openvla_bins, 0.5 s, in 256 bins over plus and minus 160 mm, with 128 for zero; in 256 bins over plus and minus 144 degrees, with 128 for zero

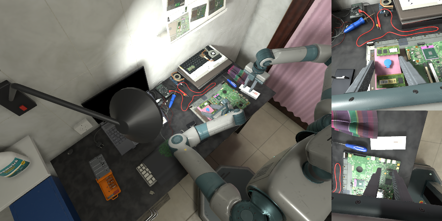R 505 -139 1176, 5 48 88, 64 66 -40, 30. L 269 -4 1223, -40 -15 90, 78 -57 26, 69. Base. Camera 1131, -5 -47 -88

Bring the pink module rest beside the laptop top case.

128 128 128 128 128 128 61 130 127 130 128 128 128 117 128 128 128
